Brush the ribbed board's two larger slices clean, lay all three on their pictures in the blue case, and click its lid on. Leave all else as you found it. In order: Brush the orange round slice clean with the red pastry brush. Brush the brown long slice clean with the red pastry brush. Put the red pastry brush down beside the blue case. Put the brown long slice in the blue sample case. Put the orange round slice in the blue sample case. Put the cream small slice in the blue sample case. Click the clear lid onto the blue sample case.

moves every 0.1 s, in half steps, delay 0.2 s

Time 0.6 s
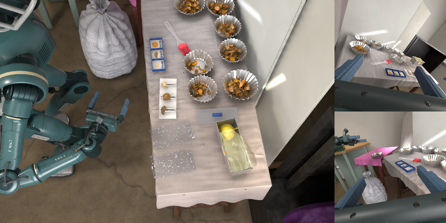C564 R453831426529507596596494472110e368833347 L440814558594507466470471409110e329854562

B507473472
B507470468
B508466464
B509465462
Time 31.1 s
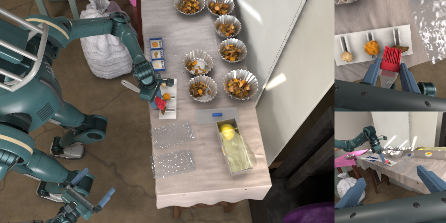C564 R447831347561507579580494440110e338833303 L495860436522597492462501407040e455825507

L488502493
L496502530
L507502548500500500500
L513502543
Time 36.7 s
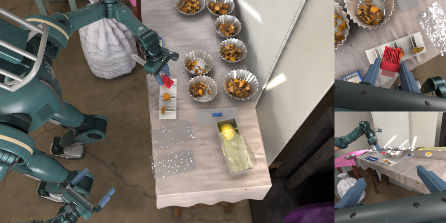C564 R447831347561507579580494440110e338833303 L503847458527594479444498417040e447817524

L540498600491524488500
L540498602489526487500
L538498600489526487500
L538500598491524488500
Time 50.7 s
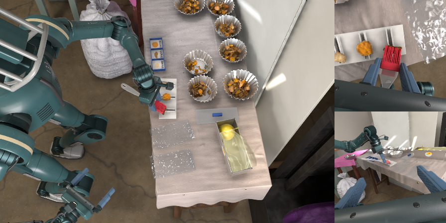C564 R447831347561507579580494440110e338833303 L494860432521597492462501408040e457827503

L495502524
L499502510
L500502502
hold
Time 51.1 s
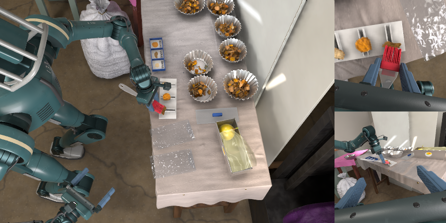C564 R447831347561507579580494440110e338833303 L492860433521597491461500408040e456827505

L500500504
L505486516
L512472531500502500500
L517476545500506500500
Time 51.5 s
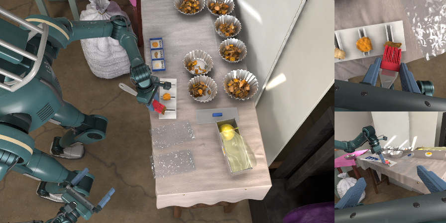C564 R447831347561507579580494440110e338833303 L492860433521597491461500408040e455827505

L519492553500506500500
L519510555502504500500
L517520549502504500500
L510516531
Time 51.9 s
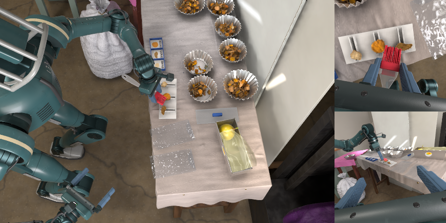C564 R447831347561507579580494440110e338833303 L495856442521597491459500409040e453824512

L505506512
hold
hold
hold
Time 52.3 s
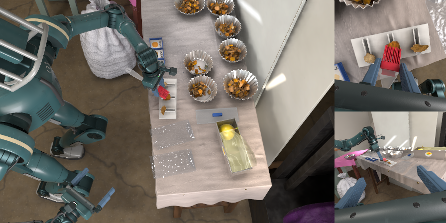C564 R447831347561507579580494440110e338833303 L497859449520598492457501410040e450823517

L502500498498500500500
L504502500
L509502514
L513502523
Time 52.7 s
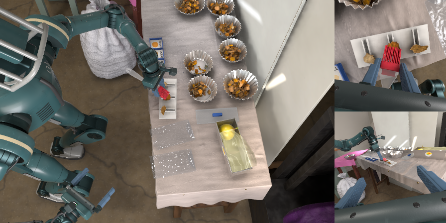C564 R447831347561507579580494440110e338833303 L498859449520597491457501410040e450823517

L514502501
L506502470
L486500459
L468500472
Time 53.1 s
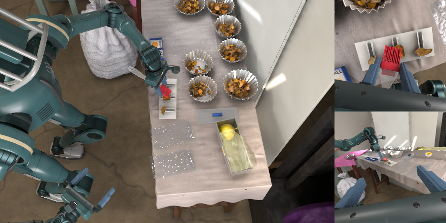C564 R447831347561507579580494440110e338833303 L500859449520598491457500410040e451823515

L472502506
L488502535
L514502541
L532502528500500500500
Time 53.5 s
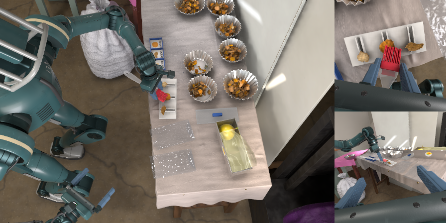C564 R447831347561507579580494440110e338833303 L495859448521597491457500410040e449824517

L528502494
L510502465
L486502459
L468502472
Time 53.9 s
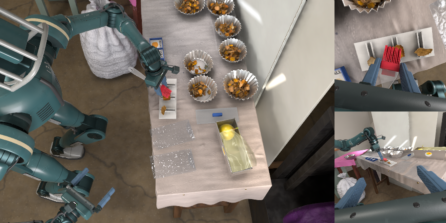C564 R447831347561507579580494440110e338833303 L500859450521597491457500410040e449823518

L470502506
L488502535
L514502541
L532502528
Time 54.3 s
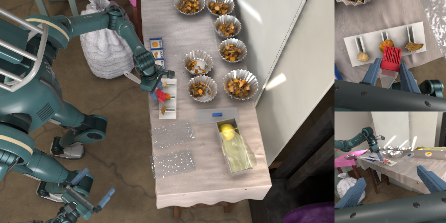C564 R447831347561507579580494440110e338833303 L495859448521597491457501410040e449824517

L528502496
L512502467
L486502459
L468502470
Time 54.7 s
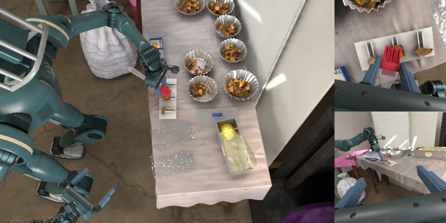C564 R447831347561507579580494440110e338833303 L500859450521597490457500410040e449823518

L472502502
L488502533
L514504541
L532504530
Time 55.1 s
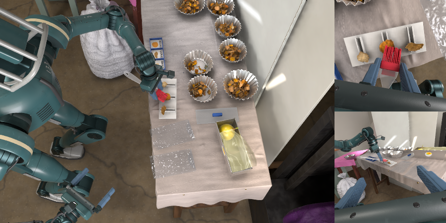C564 R447831347561507579580494440110e338833303 L495859447521597491457501410040e450824515

L530502496
L512502467
L486502459
L468502470
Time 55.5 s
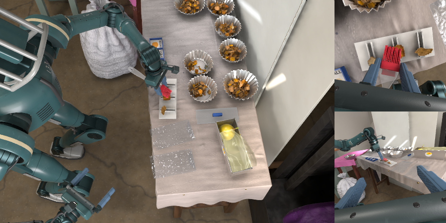C564 R447831347561507579580494440110e338833303 L500860450521597490457500410040e449823518

L476502499
L492502527
L502502526
L501502512
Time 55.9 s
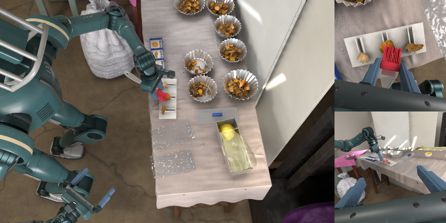C564 R447831347561507579580494440110e338833303 L496859447521597491457501410040e451824515

hold
hold
L502472506500502500500
L507444514
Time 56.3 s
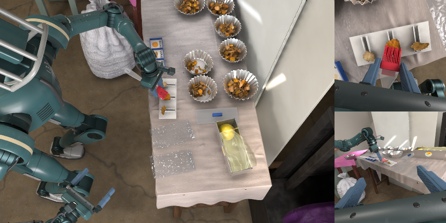C564 R447831347561507579580494440110e338833303 L496859449521597490457500410040e449823518

L518434533496508496500
L527448555492516492500
L536468576489522489500
L539488586489524487500
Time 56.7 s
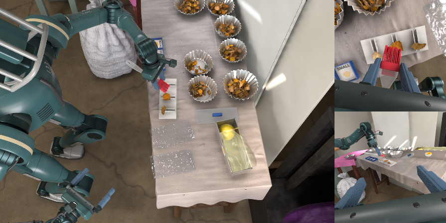C564 R447831347561507579580494440110e338833303 L498849454522597488453500412040e449820520

L543498592487526487500
L541498590487526487500
L541498590487526487500
L541498592489528487500
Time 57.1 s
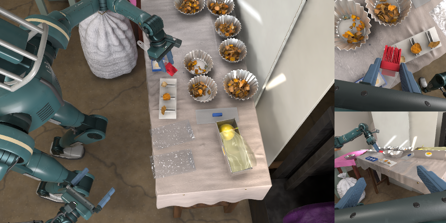C564 R447831347561507579580494440110e338833303 L507847472527593475438497422040e438814532

L543498592489528487500
L541500590489526487500
L539508588487524487500
L535520580489524487500
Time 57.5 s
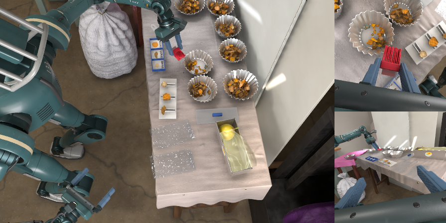C564 R447831347561507579580494440110e338833303 L515846492529588462423497436040e431811538

L528540563493518488500
L519560543496512492500
L511572523498506496500
L507574514
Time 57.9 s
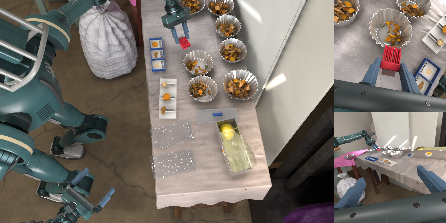C564 R447831347561507579580494440110e338833303 L522852507529582451415500448040e431812537

L502560506500502500500
L500540502500502500512
L500520502
hold
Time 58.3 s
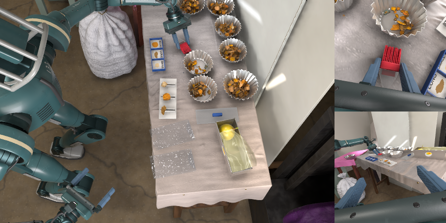C564 R447831347561507579580494440110e338833303 L523866510528582450413500451040e433818535

hold
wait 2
L498480492
L495456484502502502500
L492438470506506502500
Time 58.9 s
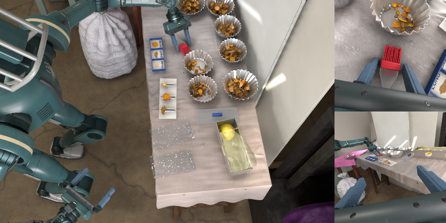C564 R447831347561507579580494440110e338833303 L523867510528582450413500451052e433818535

L487434455510508501497
L482444437512510503500
L478458425516514505500
L475478411518518505500
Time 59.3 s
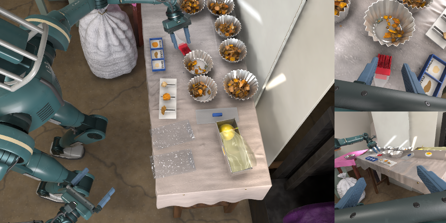C564 R447831347561507579580494440110e338833303 L522856504526584452411501454049e433815536

L472490405522520505494
L472500403522520507500
L472502401522520507497
L472502401522520507500
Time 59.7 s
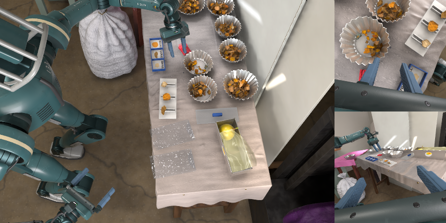C564 R447831347561507579580494440110e338833303 L516850486518591462407504464043e438814533

L472502405522520507497
L472502405522520507500
L472502405522520505497
L473504407522520505500
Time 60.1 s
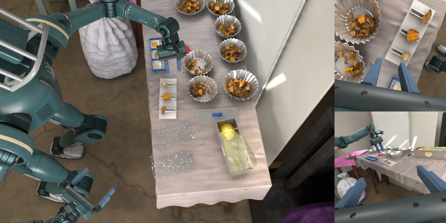C564 R447831347561507579580494440110e338833303 L511851466509597476402504479037e448816523

L475510409522520505500
L477524419518516505500
L480536429514512505500
L482546439510510503500
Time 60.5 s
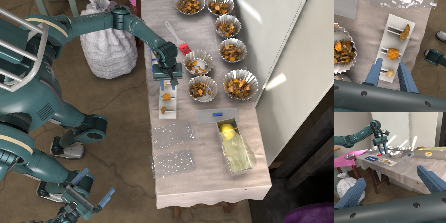C564 R447831347561507579580494440110e338833303 L505852446503600491400503494034e459817507

L487548451508506502500
L492534470
L497512490
hold
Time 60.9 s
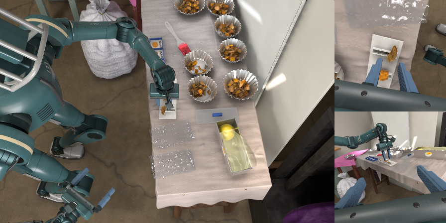C564 R447831347561507579580494440110e338833303 L501861433500600500400500501034e463820495

hold
L500500500500502500500
L502502502500508500500
L502504502498516500500
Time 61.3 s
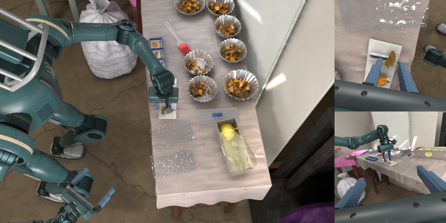C564 R447831347561507579580494440110e338833303 L501862432500600500400500501034e463820494

L502504504498518500500
L500504504500518500500
L500506504500516500500
L500508502500514500500
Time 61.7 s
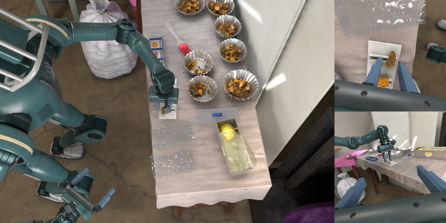C564 R447831347561507579580494440110e338833303 L502863432500600500401500512034e463820495

L500510502
L502512500
L502512500
L500512500
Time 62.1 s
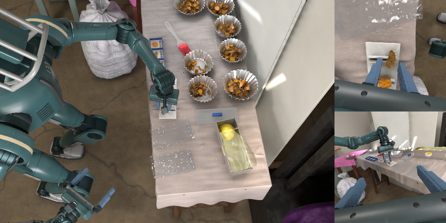C564 R447831347561507579580494440110e338833303 L501864433500600500402500520034e463820495

L500500500
hold
hold
hold
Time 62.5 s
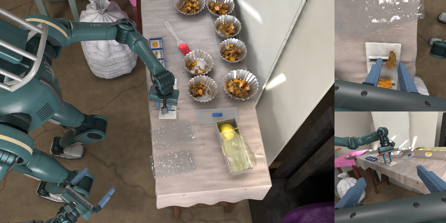C564 R446831347561507579580494440110e338833303 L502865433500600500402500520034e463820496

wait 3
L498500500500500500497
hold
L500500500500500500496
hold
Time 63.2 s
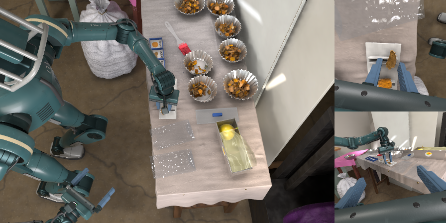C564 R447831347561507579580494440110e338833303 L502865432500600500402500520033e463820495

L500500500500500500497
hold
L500500500500500500497
hold
